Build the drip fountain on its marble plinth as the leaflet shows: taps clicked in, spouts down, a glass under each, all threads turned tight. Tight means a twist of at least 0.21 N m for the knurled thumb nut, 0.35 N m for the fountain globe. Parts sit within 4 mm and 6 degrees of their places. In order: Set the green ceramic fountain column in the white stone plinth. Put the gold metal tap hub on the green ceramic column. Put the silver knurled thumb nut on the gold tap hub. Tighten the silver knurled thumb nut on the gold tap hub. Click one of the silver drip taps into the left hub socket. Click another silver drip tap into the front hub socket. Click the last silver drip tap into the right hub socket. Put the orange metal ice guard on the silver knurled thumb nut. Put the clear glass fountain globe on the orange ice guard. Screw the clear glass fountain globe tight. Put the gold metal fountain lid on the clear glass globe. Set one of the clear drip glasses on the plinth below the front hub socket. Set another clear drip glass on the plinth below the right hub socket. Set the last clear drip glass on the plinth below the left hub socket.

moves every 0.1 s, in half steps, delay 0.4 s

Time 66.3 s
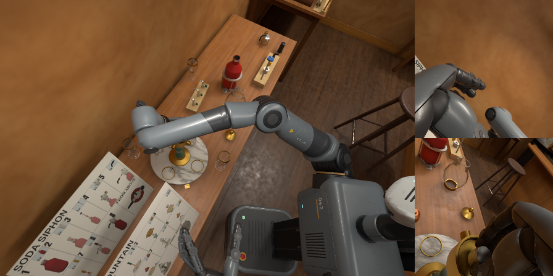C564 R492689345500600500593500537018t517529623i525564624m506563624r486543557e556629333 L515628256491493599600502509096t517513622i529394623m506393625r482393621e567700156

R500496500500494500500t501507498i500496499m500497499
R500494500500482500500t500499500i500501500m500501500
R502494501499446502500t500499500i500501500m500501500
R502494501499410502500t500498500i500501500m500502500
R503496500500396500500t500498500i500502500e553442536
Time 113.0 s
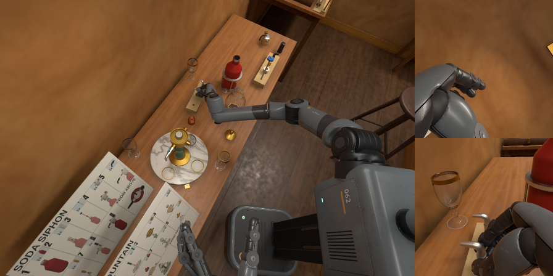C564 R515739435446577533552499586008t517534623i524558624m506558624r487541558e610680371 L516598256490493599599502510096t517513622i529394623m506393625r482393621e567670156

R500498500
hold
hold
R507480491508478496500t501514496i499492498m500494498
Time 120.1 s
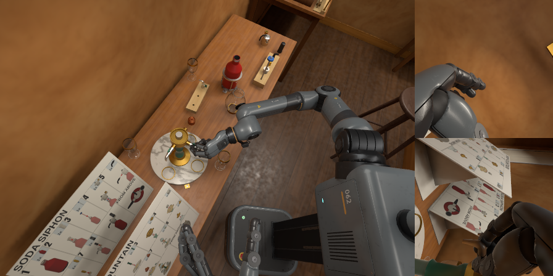C564 R509698337424556533451486414005t517536623i524557625m506558624r486543556e634667379 L516598255490493599599502510096t517513622i529394623m506393625r482393621e567670156

R513500493
Rt504524490m500487493
hold
hold
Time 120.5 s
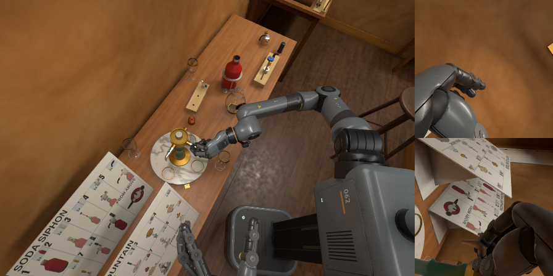C564 R509699337424556534451486414005t517536623i524558625m506558625r486543556e635667379 L515598256490493599599502510096t517513622i529394623m506393625r482393621e567670156

Rt503514495i499492497m500493496
R509500495t500501500i500499500m500499500
Rt500499500i500501500m500501500
Rt500499500i500502500m500502500
Rt500499500i500502500m500502500
Rt500498500i500502500m500502500
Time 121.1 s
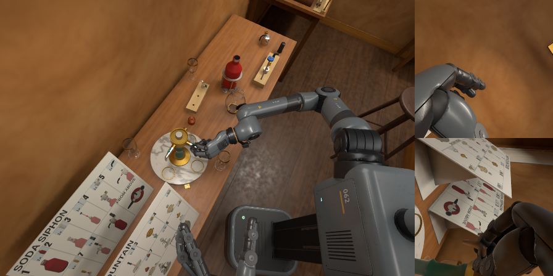C564 R509699337424556534451486414006t517536623i524558625m506558624r486543556e636668378 L515598256490493599599502510096t517513622i529394623m506393625r482393621e567670156

Rt500492500i501508500m500507500r500499503
R503500500t500491500i501509500m500508500r500499505
R516494492i501507499r500499505
R535484484r500499505e531500493
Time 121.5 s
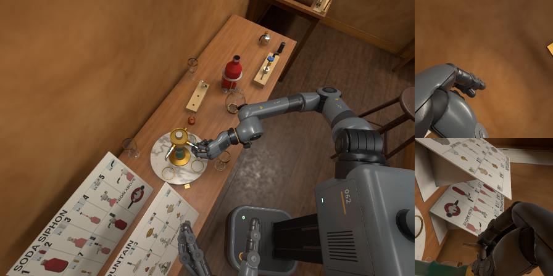C564 R510699337424556534451486414011t516533623i525560625m506561625r486543556e637668378 L516598256490493599600502510096t517513622i529394623m506393625r482393621e567670156

R557476473r500499505e547498489
R566472468r500499504e556500483
R544480479r500499503
hold
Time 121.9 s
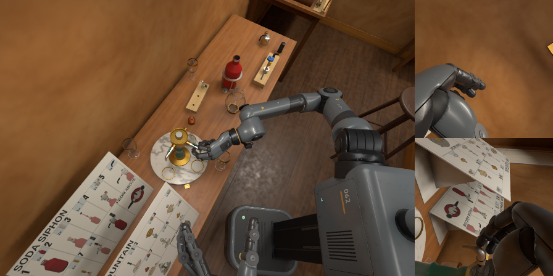C564 R513698336424556534451486414027t516525623i526569625m506569625r487542561e638668378 L515598256490493599600502510096t517513622i529394623m506393625r482393621e567670156

hold
hold
hold
hold
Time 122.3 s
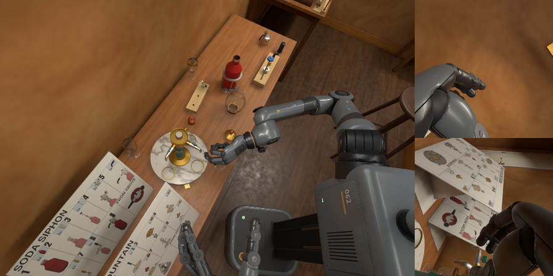C564 R523693330424556534451486414029t516524623i526569624m506569625r487540566e648668375 L516598255490493599600502510096t517513622i529394623m506393625r482393621e567670156

R504498498
hold
hold
hold
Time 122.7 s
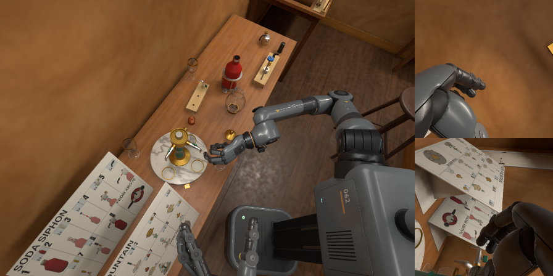C564 R523693331424556534451486414029t516524623i526569624m506569625r487540567e648668375 L515598256490493599599502510096t517513622i529394623m506393625r482393621e567670156

R462472513523492500500t501494500i501505500m500506499
R426442526546484500500e398444552
R410434537551480499500t500495500e388416552
R411442542551480499500i500502500e402410538
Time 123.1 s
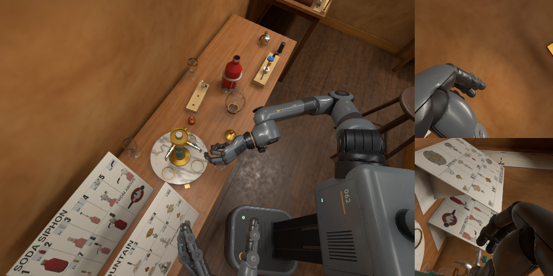C564 R523693330424556534451486414029t516524623i526569624m506569625r487540567e648668375 L516598256490493599599502510096t517513622i529394623m506393625r482393621e567670156

R418446550552480502500
R425450560552480502500
R435462573550478501500
R442478584550476498500
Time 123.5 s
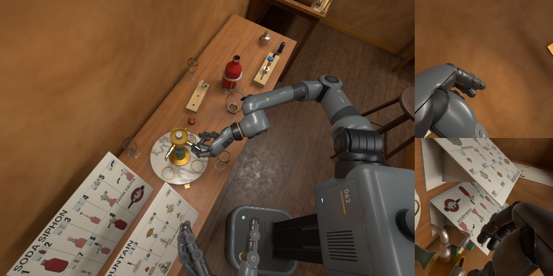C564 R507681337420545540462514409040t517519624i526574624m506575624r487540567e631658383 L515598256490493599599502510096t517513622i529394623m506393625r482393621e567670156

R456494592550476498500
R469504598550476498500
R484512599550474498500
R492518598551474497500
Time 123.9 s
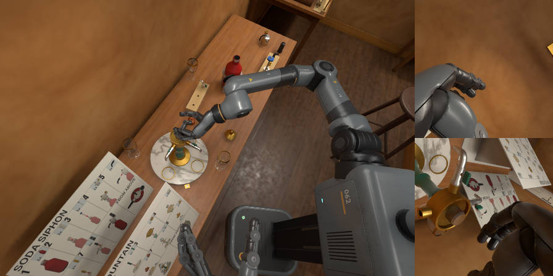C564 R492671352414529541476549416040t517518624i526575624m506575624r487540567e617644386 L516598255490493599599502510096t517513622i529394623m506393625r482393621e567670156

R500522597551474497500
R506526593551474497500
R508528590549474495500
R512526588548474494500
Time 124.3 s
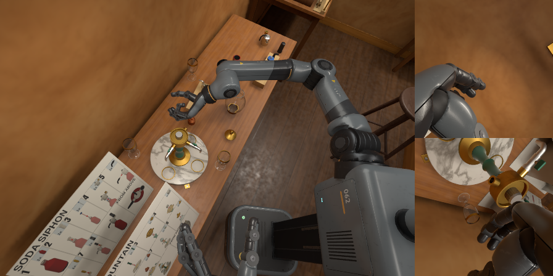C564 R486672373407517533492577437040t517518624i526575624m506575624r487540567e615642386 L516598256490493599599502510096t517513622i529394623m506393625r482393621e567670156

R516526584549472493500
R520530582549472493500
R521530577547472491500
R523530574547472491500
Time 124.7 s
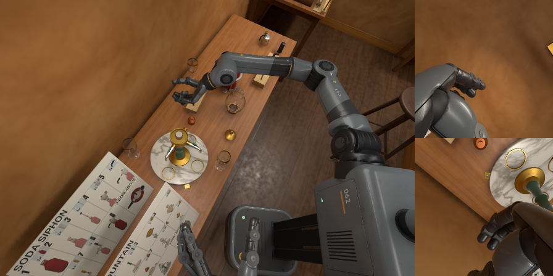C564 R487677393403512519505595469040t517518624i526575624m506575624r487540567e617643386 L516598256490493599600502510096t517513622i529394623m506393625r482393621e567670156

R526530571547472489500
R530532569545472487500
R531532565545472487500
R532534560545472487500
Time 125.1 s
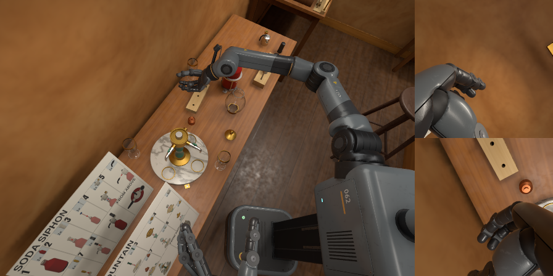C564 R492684410401515502515599507040t517518624i526575624m506575624r487540567e619645386 L516598256490493599599502510096t517513622i529394623m506393625r482393621e567670156

R534536557545472485500
R536536551545472485500
R537536547545470482500
R540538544545472482500
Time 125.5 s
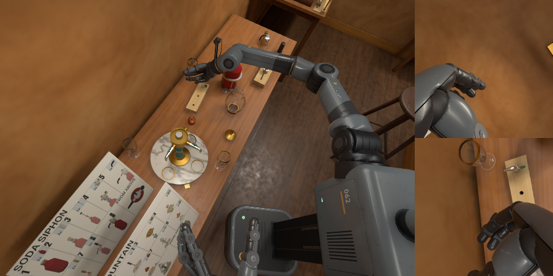C564 R499691424404527488519588544040t517518624i526575624m506575624r487540567e621646386 L516598256490493599599502510096t517513622i529394623m506393625r482393621e567670156

R542538538543472480500
R544540535542472479500
R544540532543472478500
R546542526543472478500
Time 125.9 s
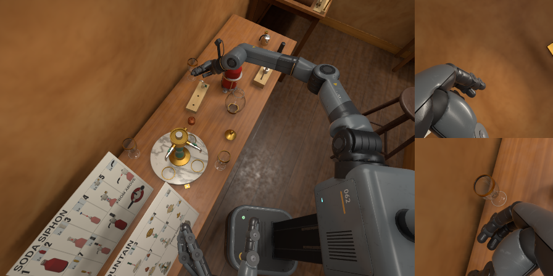C564 R507700435413545479516565574040t517518624i526575624m506575624r487540567e622647386 L516598256490493599599502510096t517513622i529394623m506393625r482393621e567670156

R545540520541474476500
R545544517541474474500
R546544513541474474500
R544542509537478476500
